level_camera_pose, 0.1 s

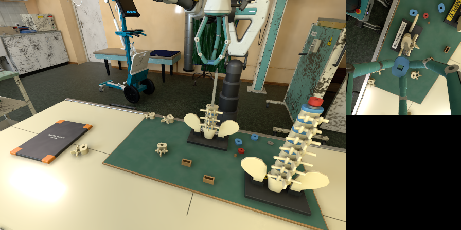R 139 151 628, -1 100 3, -43 2 -90, 29, tips 0 -26 199, 16 8 199, -16 8 199. Base. Camera 1253, 0 52 86, 100 1 0
R535538407499600503457502410029t500500500i500500500m500500500 B500500500

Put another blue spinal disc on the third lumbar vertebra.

R537538406499600502457502410014t500511498i491492497m509491497
